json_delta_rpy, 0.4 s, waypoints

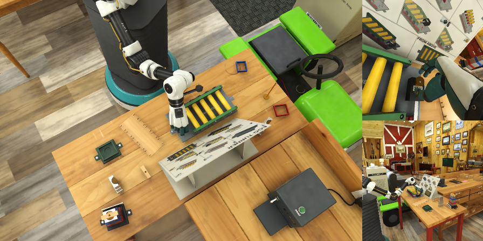R 605 -438 57, 0 0 -100, 70 -72 0, 39, tips 15 20 124, 24 74 125, 6 74 125, -10 41 64, -22 39 58. Base. Camera 817 -847 1315, -17 32 -93, 84 54 3

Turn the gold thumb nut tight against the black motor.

{"arm": {"position": {"x": -12.9, "y": -3.1, "z": 44.3}, "rotation": {"roll": 5.7, "pitch": -6.2, "yaw": -4.8}, "grip": 0.41, "thumb": {"thumb_x": 0.3, "thumb_y": 0.2, "thumb_z": 0.0}, "index": {"index_x": -0.9, "index_y": 0.1, "index_z": 0.0}, "middle": {"middle_x": 0.0, "middle_y": 0.7, "middle_z": 0.0}, "ring": {"ring_x": 0.0, "ring_y": 0.0, "ring_z": 1.4}, "little": {"little_x": 0.3, "little_y": -0.2, "little_z": 0.6}}}
